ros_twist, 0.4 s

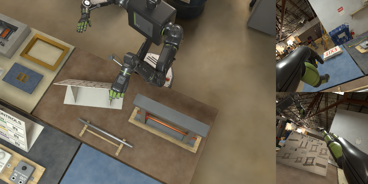R 330 -306 200, 45 68 -58, 59 26 76, 30, tips 56 104 74, 27 144 97, 4 154 102, -17 145 97, -39 121 88. L 628 231 447, 49 4 -87, -82 -32 -48, 20, tips 15 -22 124, 15 -71 126, 6 -44 74, -10 -41 66, -22 -39 59. Base. Camera 899 647 1710, -28 -24 -93, -65 76 0

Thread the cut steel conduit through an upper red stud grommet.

right_twist: {linear: {x: 0.000, y: 0.001, z: 0.000}, angular: {x: 0.00, y: 0.00, z: 0.00}}
right_gripper: {position: 0.030}
right_thumb: {thumb_x: 0.000, thumb_y: 0.000, thumb_z: 0.000}
right_index: {index_x: 0.000, index_y: 0.000, index_z: 0.000}
right_middle: {middle_x: 0.000, middle_y: 0.000, middle_z: 0.000}
right_ring: {ring_x: 0.000, ring_y: 0.000, ring_z: 0.000}
right_little: {little_x: 0.000, little_y: 0.000, little_z: 0.000}
left_twist: {linear: {x: 0.001, y: 0.002, z: -0.001}, angular: {x: 0.00, y: 0.00, z: 0.00}}
left_gripper: {position: 0.020}
left_thumb: {thumb_x: 0.000, thumb_y: 0.000, thumb_z: 0.000}
left_index: {index_x: 0.000, index_y: 0.000, index_z: 0.000}
left_middle: {middle_x: 0.000, middle_y: 0.000, middle_z: 0.000}
left_ring: {ring_x: 0.000, ring_y: 0.000, ring_z: 0.000}
left_little: {little_x: 0.000, little_y: 0.000, little_z: 0.000}
cmd_vel: {linear: {x: 0.006, y: -0.023}, angular: {z: 0.000}}
